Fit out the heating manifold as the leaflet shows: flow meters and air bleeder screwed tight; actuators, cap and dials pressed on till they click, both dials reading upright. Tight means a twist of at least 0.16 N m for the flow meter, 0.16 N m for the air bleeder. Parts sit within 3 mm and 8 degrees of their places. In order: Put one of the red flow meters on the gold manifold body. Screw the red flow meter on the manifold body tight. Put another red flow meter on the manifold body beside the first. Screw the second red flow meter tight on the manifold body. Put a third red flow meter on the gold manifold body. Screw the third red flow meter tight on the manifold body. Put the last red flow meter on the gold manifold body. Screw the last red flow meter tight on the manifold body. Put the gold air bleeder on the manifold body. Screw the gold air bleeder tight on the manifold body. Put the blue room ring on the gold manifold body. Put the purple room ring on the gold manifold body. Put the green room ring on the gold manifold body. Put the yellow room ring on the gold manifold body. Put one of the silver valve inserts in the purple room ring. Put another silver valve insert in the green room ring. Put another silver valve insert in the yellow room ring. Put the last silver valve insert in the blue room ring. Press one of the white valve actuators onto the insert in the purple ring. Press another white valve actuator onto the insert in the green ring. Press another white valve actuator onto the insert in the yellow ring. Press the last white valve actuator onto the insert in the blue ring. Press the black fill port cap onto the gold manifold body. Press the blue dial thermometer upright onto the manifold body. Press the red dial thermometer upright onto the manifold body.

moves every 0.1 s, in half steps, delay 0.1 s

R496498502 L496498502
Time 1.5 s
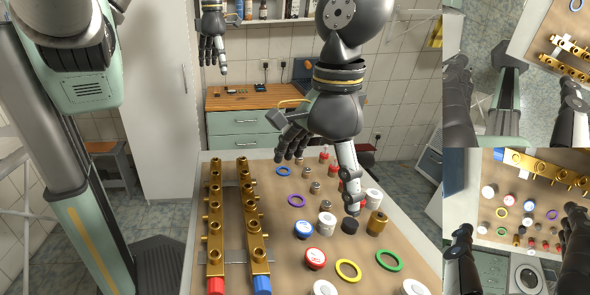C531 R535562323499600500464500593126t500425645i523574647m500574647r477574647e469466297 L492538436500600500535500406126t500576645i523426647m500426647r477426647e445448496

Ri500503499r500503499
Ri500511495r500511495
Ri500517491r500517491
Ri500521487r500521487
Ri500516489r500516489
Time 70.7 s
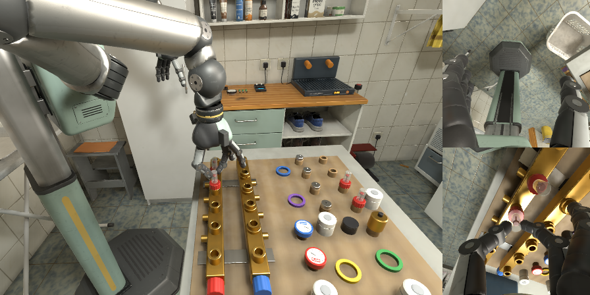C531 R490588364500600501586500551010t500485644i523577645m500513646r477578645e433494322 L444562491500600500571500429126t500576645i523426647m500426647r477426647e378472525

R498496501500610500500
R498496501500602500500
R496496500500564500500
R496496500500524500500
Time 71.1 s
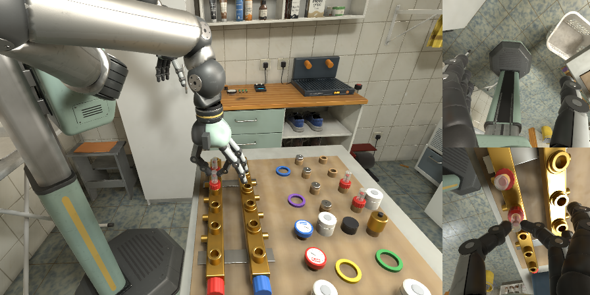C531 R490588364500600501595500468010t500485644i523577645m500513646r477578645e433496321 L444562490500600500571500429126t500576645i523426647m500426647r477426647e378472525

hold
hold
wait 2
R496494500
hold
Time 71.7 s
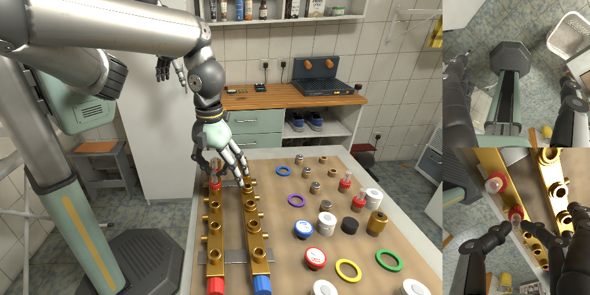C531 R490588364500600501593500464010t500485644i523577645m500513646r477578645e433496321 L444562490500600500571500429126t500576645i523426647m500426647r477426647e378472525

hold
Rt500507498m500489496
R496494500500498500500t500499500m500499500
R496494500500496500500m500501500
R496494500500496500500
R497496499500492500500t500499499m500500499
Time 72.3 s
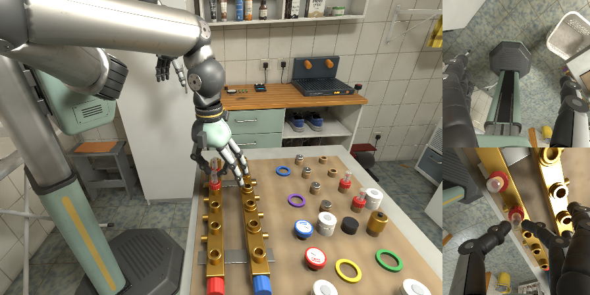C531 R490588364500600500594500466014t500483645i523577645m500515647r477578645e433496321 L444562490500600500571500429126t500576645i523426647m500426647r477426647e378472525

R498498501500482500500t500499500m500500499
R498498501500448500500t500495500i500502499m500504499r500502499
R496498502500414500500t500491500i500512494m500510499r500513493
R496498500499400498500t500489500i500514492m500511500r500514492
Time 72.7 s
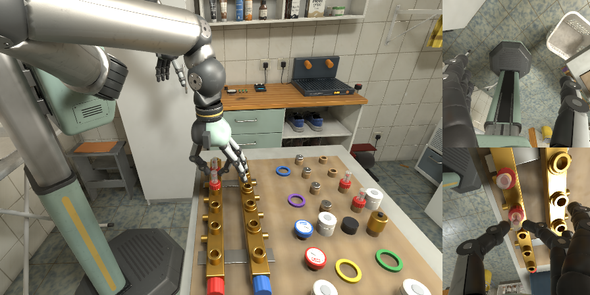C531 R490588364500600500600500494018t500481645i523578644m500517646r477579645e433495321 L444562490500600500571500429126t500576645i523426647m500426647r477426647e378472525

R496498500499396498500i500517490r500514492
R497498499500396500500i500514490m500504501r500513491e503496503
R497498499500396500500r500510492
R498498501500396500500i500506495
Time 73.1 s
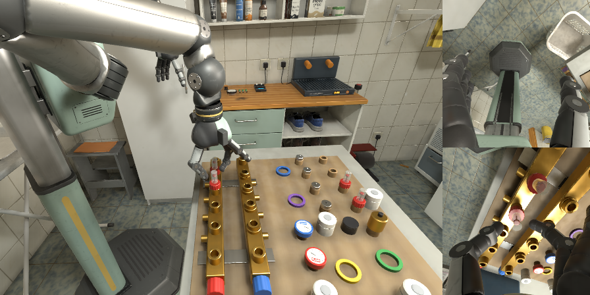C531 R490588364500600500575500566037t500472645i523598633m500527646r477598634e433493322 L444562490500600500571500429126t500576645i523426647m500426647r477426647e378472525

R498498501500396500500r500504497
R496498500500396500500
R496498500499396498500
R497498499499396498500
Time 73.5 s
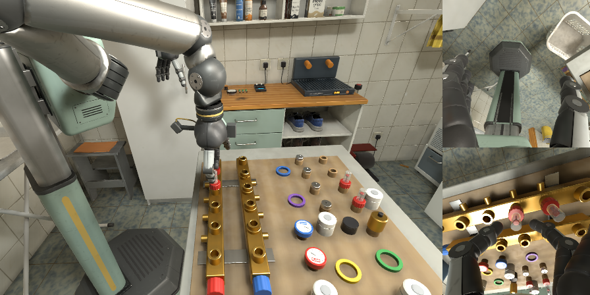C531 R489588364499600500497500600038t500471645i523602629m500527647r477602630e432490324 L444562490500600500571500429126t500576645i523426647m500426647r477426647e378472525

R497498499500394500500
R498498501500396500500e505496502
R498498501499398498500
R497498499499396498500
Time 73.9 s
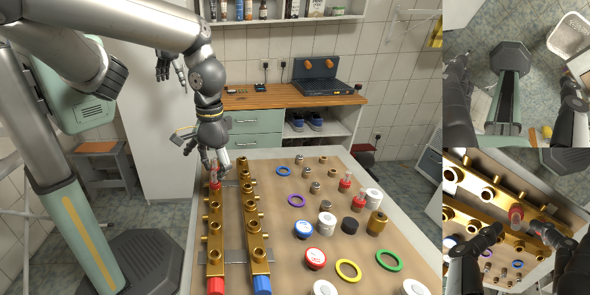C531 R490588364499600500434500575038t500471645i523602629m500527647r477602629e433489324 L444562490500600500571500429126t500576645i523426647m500426647r477426647e378472525

R496498500500394500500
R496498500500396500500e505516491
R498500501499396498500e505524487
R498510501499396498500
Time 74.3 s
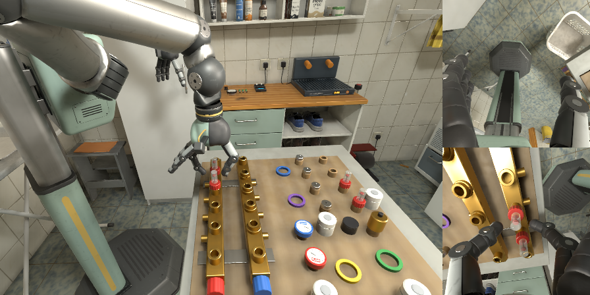C531 R490588364500600500400500506038t500471645i523602629m500527647r477602629e433489324 L444562491500600500571500429126t500576645i523426647m500426647r477426647e378472525

R496520500500396500500
R496524500500396500500
R497526499499396498500e511506500
R497526499499394498500e513506499
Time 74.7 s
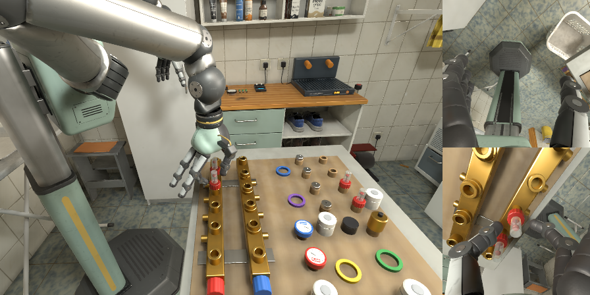C531 R489592364500600500425500434038t500471645i523602629m500527647r477602629e434490324 L444562490500600500571500429126t500576645i523426647m500426647r477426647e378472525

R496522502500402500500e513504501
R496512500500438500500
hold
R497498499499498498500
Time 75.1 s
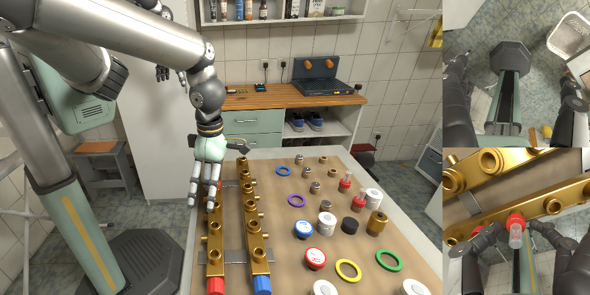C531 R489597364500600500473500404038t500471645i523602629m500527647r477602629e436491324 L444562490500600500571500429126t500576645i523426647m500426647r477426647e378472525

hold
hold
R498498501
hold
hold
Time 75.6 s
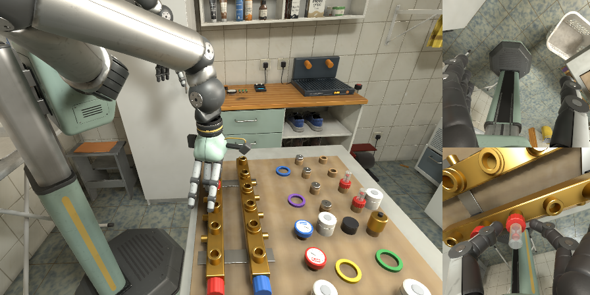C531 R490597364500600500472500404038t500471645i523602629m500527647r477602629e436491324 L444562490500600500571500429126t500576645i523426647m500426647r477426647e378472525

R498500501
hold
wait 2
Rt500503500m500496500
R498498501500502500500t500506500m500493500
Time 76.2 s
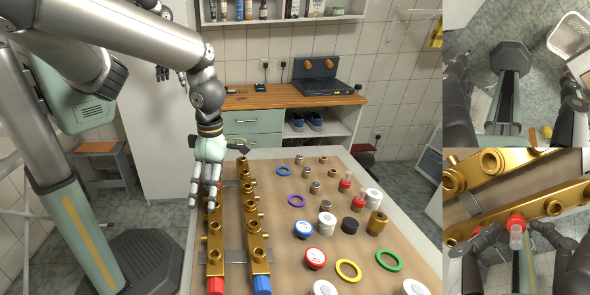C531 R490597364500600500472500404038t500471645i523602629m500527647r477602629e436491324 L444562490500600500571500429126t500576645i523426647m500426647r477426647e378472525

R498498501500504500500t500509500m500495500
R497498499500504500500t500504500m500495500
R497498499500508500500t500504501m500499500
R498498501500518500500t500503499m500493498
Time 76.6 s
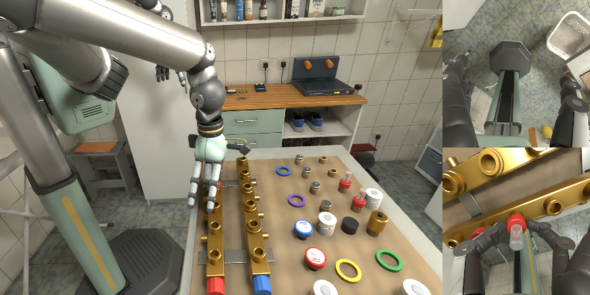C531 R490597364500600500468500405027t500477645i523602629m500522647r477602629e437491324 L444562490500600500571500429126t500576645i523426647m500426647r477426647e378472525

R498498501500552500500t500514495i500496504m500478491r500495504
R496498500500588500500t500522490i500494505m500466483r500494505
R496498502500604500500t500524489i500494505m500463480r500494505
R496496502500606500500t500525489i500494505m500463480r500494505
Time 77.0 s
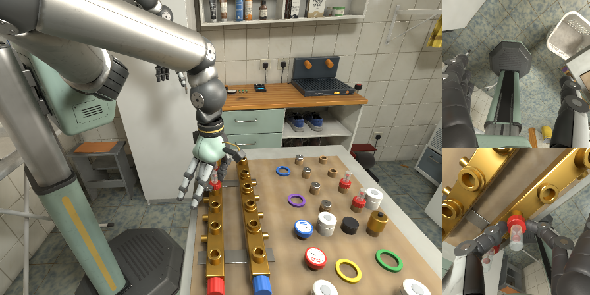C531 R490597364500600500429500429022t500479644i523598633m500519646r477598633e437492324 L444562490500600500571500429126t500576645i523426647m500426647r477426647e378472525

R496496502500608500500i500494505r500494505e503514492
R496496502501608497500i500493505r500493505
R496496502501608497500r500493504
R498496501500606500500
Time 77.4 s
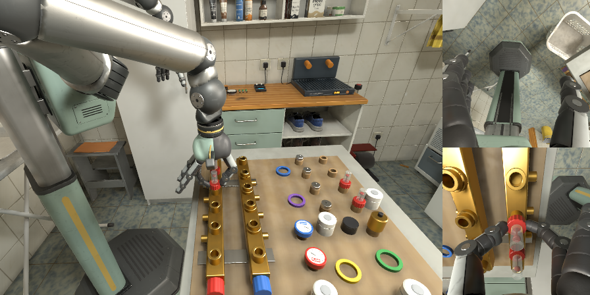C531 R490597363500600500400500503022t500480644i523591639m500519646r477591639e437494322 L444562490500600500571500429126t500576645i523426647m500426647r477426647e378472525

R499496503501608502500i500496502r500495503
R499496503500602500500i500496502r500493504
R499496503499564498500i500496502r500493504
Ri500495503r500496502
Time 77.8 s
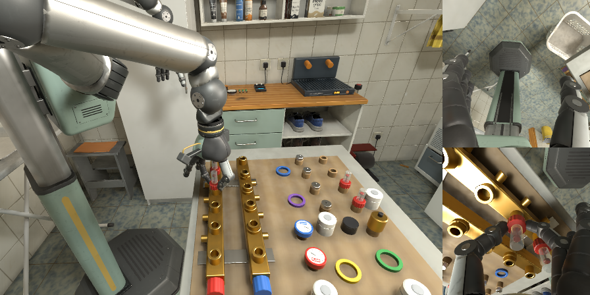C531 R490597363499600499428500569022t500480644i523586641m500519646r477583643e437495322 L444562490500600500571500429126t500576645i523426647m500426647r477426647e378472525

R499496503502504499500
Ri500496502r500498501
hold
R498498501500500500500
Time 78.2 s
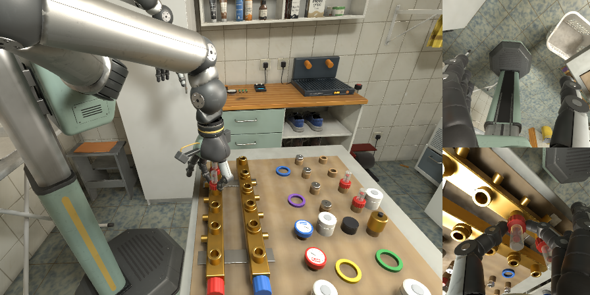C531 R490597364499600500431500572022t500480644i523580644m500519646r477580645e437495322 L444562490500600500571500429126t500576645i523426647m500426647r477426647e378472525

hold
Ri500498500r500499500
hold
Rt500521491m500468484
Rt500509497i500501500m500486495
R499496503499502498500t500499500i500502500m500500501r500501500
Rm500501500
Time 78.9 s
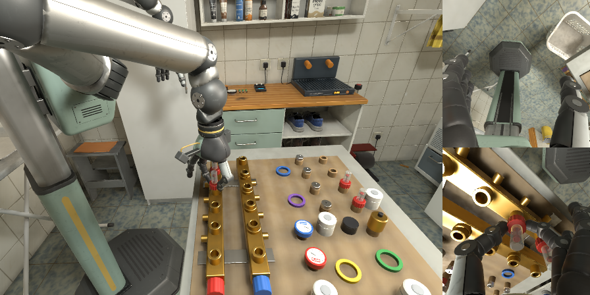C531 R490597364499600500431500572023t500479644i523579644m500520646r477578645e437495322 L444562490500600500571500429126t500576645i523426647m500426647r477426647e378472525

hold
Rt500500499m500500499
Rt500498500m500501500
Rt500495500i500505497m500505500r500505497
Rt500494500i500512493m500506500r500513492
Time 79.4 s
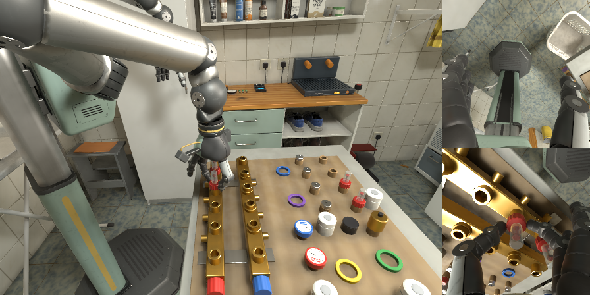C531 R490597364500600499431500572028t500477644i523580644m500523646r477579645e437495322 L444562490500600500571500429126t500576645i523426647m500426647r477426647e378472525

Ri500514492m500504500r500514492
Rt500497500i500513491r500515490
R497496499i500510492r500511492
Ri500508493r500505496
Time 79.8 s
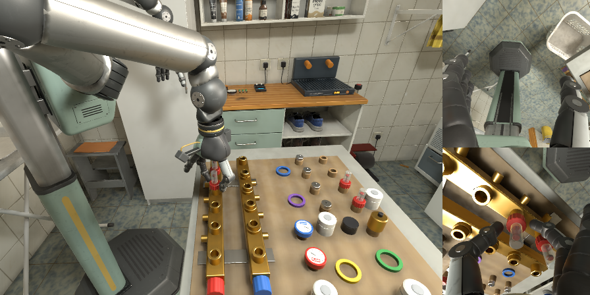C531 R490597364500600499431500572038t500472644i523595635m500527647r477596635e437495322 L444562490500600500571500429126t500576645i523426647m500426647r477426647e378472525

R496490500i500506495r500504497
R496484502r500504497
R498470501
R498458501
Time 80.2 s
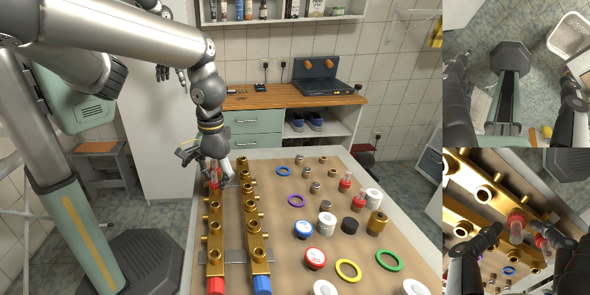C531 R490595364500600499431500572038t500471644i523602629m500527647r477601631e436495322 L444562490500600500571500429126t500576645i523426647m500426647r477426647e378472525

R513444501500490500500
R533436505500476500500
R560442509500464500500e540472526
R584458512500454500500e562462543
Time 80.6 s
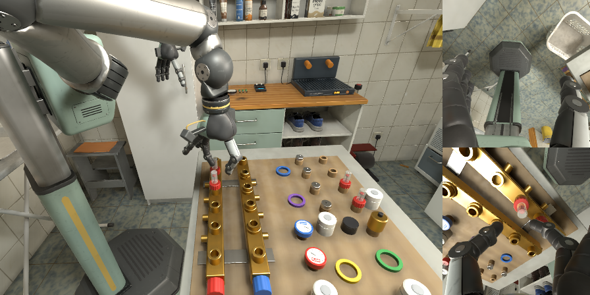C531 R495582364500600499423500564038t500471644i523602629m500527647r477602629e436491324 L444562490500600500571500429126t500576645i523426647m500426647r477426647e378472525

R597474512500452500500e575470546
R602484515500454500500
R600492514502456499500
R597498512501456497500
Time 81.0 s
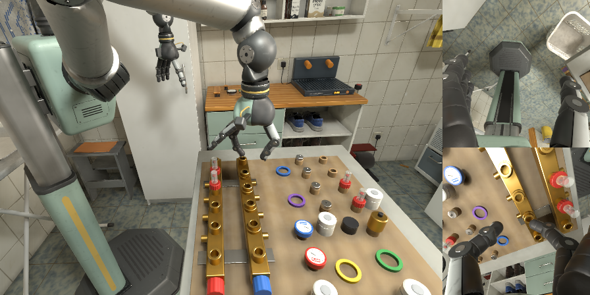C531 R517578367499600500406499533038t500471644i523602629m500527647r477602629e451485333 L444562490500600500571500429126t500576645i523426647m500426647r477426647e378472525

R599500512498458496500
R601504513499458498500
R600508514499458498500
R600512514501458497500
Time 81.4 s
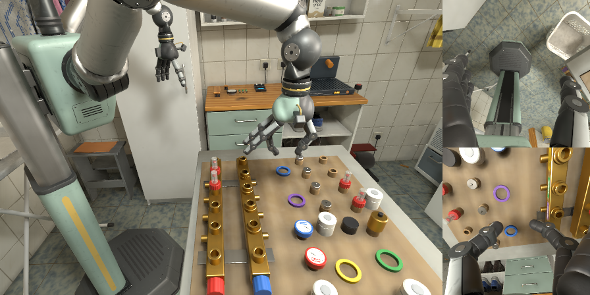C531 R540579370499600500400499501038t500471644i523602629m500527647r477602629e469486345 L444562490500600500571500429126t500576645i523426647m500426647r477426647e378472525

R596514511501460497500
R596516511498460496500
R592520510498460496500
R590524511501460497500
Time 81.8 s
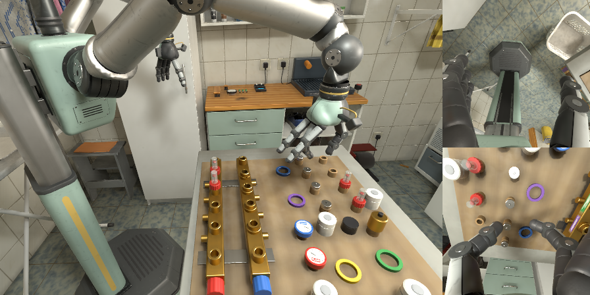C531 R561583373499600499404499471038t500471644i523602629m500527647r477602629e485489362 L444562490500600500571500429126t500576645i523426647m500426647r477426647e378472525

R588528512501460497500e557550591
R579534511500460496500
R558536508498470496500
R534534503501486497500
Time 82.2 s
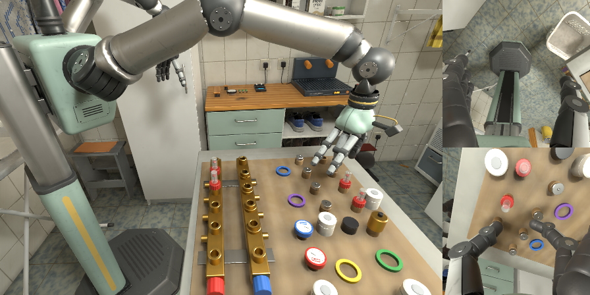C531 R581592375499600499418499443038t500471644i523602629m500527647r477602629e499503383 L444562491500600500571500429126t500576645i523426647m500426647r477426647e377472525

R516522502501494497500
R503508501
R496498502
hold
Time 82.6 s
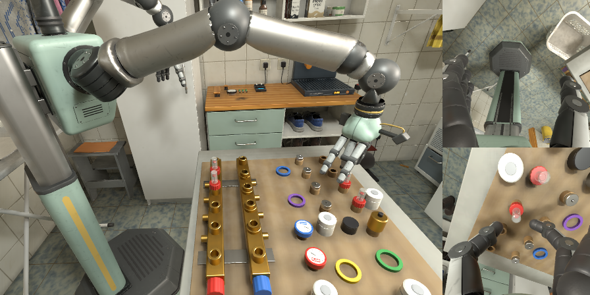C531 R584595375500600500419500441038t500471644i523602629m500527647r477602629e501508385 L444562490500600500571500429126t500576645i523426647m500426647r477426647e377472525

hold
hold
hold
hold
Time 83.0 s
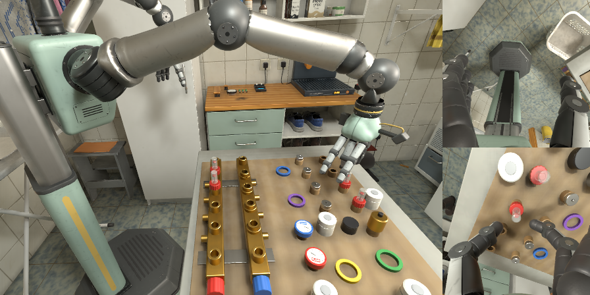C531 R584595375500600500419500441038t500471644i523602629m500527647r477602629e501507385 L444562490500600500571500429126t500576645i523426647m500426647r477426647e377472525

hold
R496508500t500501500m500498500
R496520500t500504500m500495500
R496524500
R496520500
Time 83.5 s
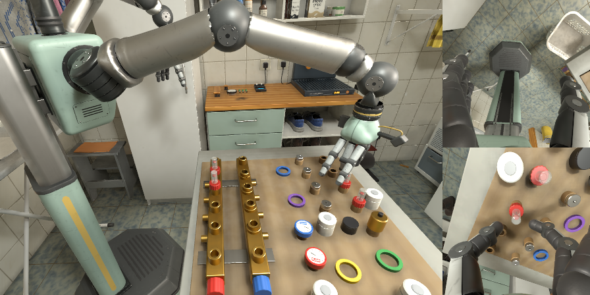C531 R584598375500600499419500441035t500472644i523602629m500525647r477602629e501509384 L444562490500600500571500429126t500576645i523426647m500426647r477426647e377472525

R496514502t500502500m500495499
R496508502t500509498i500495504m500485495r500496504
R496502500t500501500i500501500m500500501r500500499
Rt500500501i500501499m500504502r500501499
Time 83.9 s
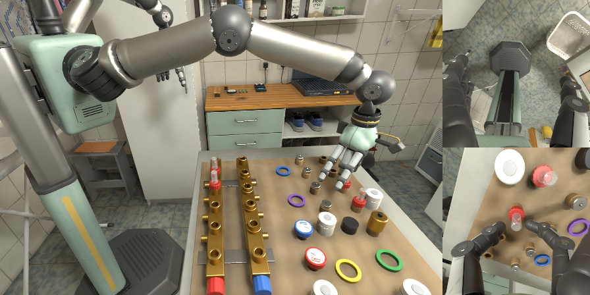C531 R584602375500600500419500441023t500477644i523601630m500518645r477602630e502511384 L444562490500600500571500429126t500576645i523426647m500426647r477426647e377472525

hold
hold
Rt500502501m500495500
Rt500505500
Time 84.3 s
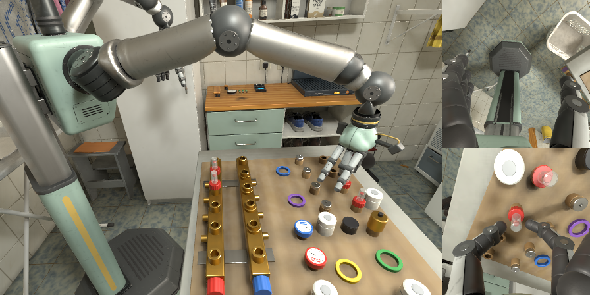C531 R584602375500600500419500441027t500477645i523602629m500521647r477603629e502511384 L444562490500600500571500429126t500576645i523426647m500426647r477426647e377472525

Rt500505500m500494500
Rt500506500m500495500
Rt500505500
Rt500503499m500495498r500499501
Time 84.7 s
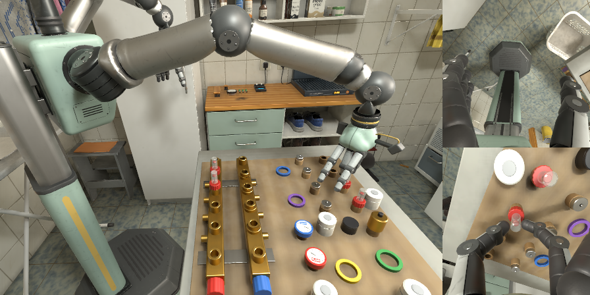C531 R584602375500600500419500441014t500483645i523602629m500514647r477603629e502511384 L444562490500600500571500429126t500576645i523426647m500426647r477426647e377472525

Rt500507497i500497503m500487495r500496504
Rt500512495i500494505m500480491r500494505
R496494500t500512495m500480491r500494505
R496488500t500513495i500494505r500494505
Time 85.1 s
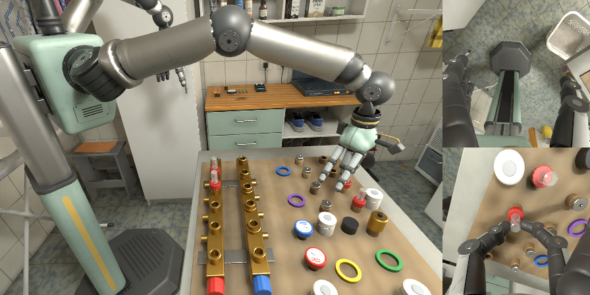C531 R584602375500600500419500441010t500484645i523599633m500512646r477598633e502511384 L444562490500600500571500429126t500576645i523426647m500426647r477426647e377472525

R496478502i500494505r500494505
R496470502t500512495i500493505m500482492r500493505
R481464495500490500500i500493505
R451460488500472500500t500511496m500483493
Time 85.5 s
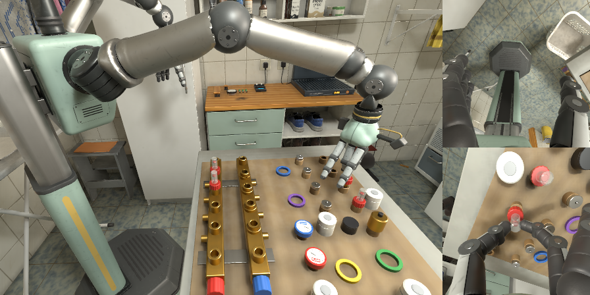C531 R583597375500600500420500440010t500484645i523591638m500512646r477591639e501509384 L444562490500600500571500429126t500576645i523426647m500426647r477426647e377472525

R424462481500460500500i500495503r500496502
R408466474500456500500i500497502r500495503
R403472472500458500500t500510496m500484493r500495503
R401476473500460500500i500498501r500495503
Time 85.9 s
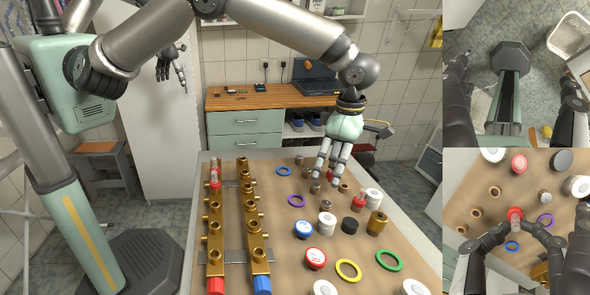C531 R567590370501600500440500420010t500484645i523587641m500512647r477586641e492492374 L444562490500600500571500429126t500576645i523426647m500426647r477426647e377472525

R403478472498460501500t500509496i500499500m500485493
R403478472499460503500t500509497m500485494r500498501
R401478473499462503500i500498501
R401480473500464500500i500496502e431464460
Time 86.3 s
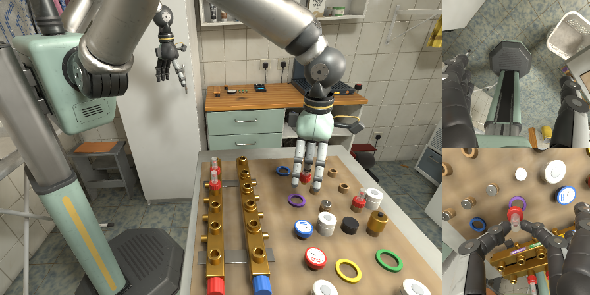C531 R547586364501600500467500406010t500484645i523585642m500512647r477582644e476478363 L444562490500600500571500429126t500576645i523426647m500426647r477426647e378472525

R400480471500464500500e426480440
R400482471501462502500t500509497m500486494r500499500e425494432
R403484472499462503500t500508497i500498501m500487495e426502434
R401486473498462501500i500498501m500488495r500499500e419510435
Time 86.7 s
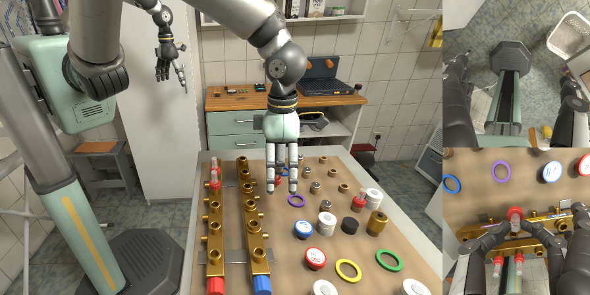C531 R525582358501600501495501400010t500484645i523581644m500512647r477581644e459472351 L444562490500600500571500429126t500576645i523426647m500426647r477426647e378472525

R403486472498462501500i500498501r500497501e416516436
R400488471499460503500t500507497e414524437
R405492472499462503500m500489495e420530445
R411496475499462503500i500499500e421532454
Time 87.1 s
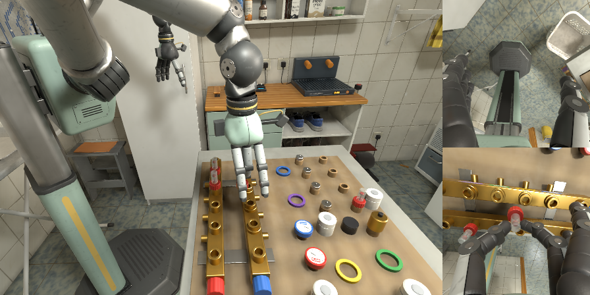C531 R504580352501600500524500403011t500484645i523580645m500512647r477578645e439475336 L444562490500600500571500429126t500576645i523426647m500426647r477426647e378472525

R428502481500468500500t500508497m500488495e437532464
R450508485501480502500t500509497i500499500m500486494e460536467
R469508489499490503500t500510496i500499500m500484493e481530476
R486504497
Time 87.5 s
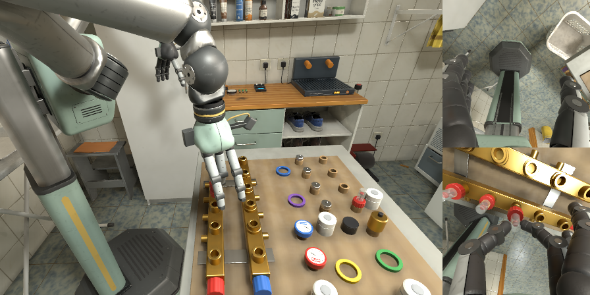C531 R491581348501600501543500410010t500484645i523578645m500512647r477578645e423483327 L444562490500600500571500429126t500576645i523426647m500426647r477426647e378472525

hold
R498498501500500500500
hold
hold
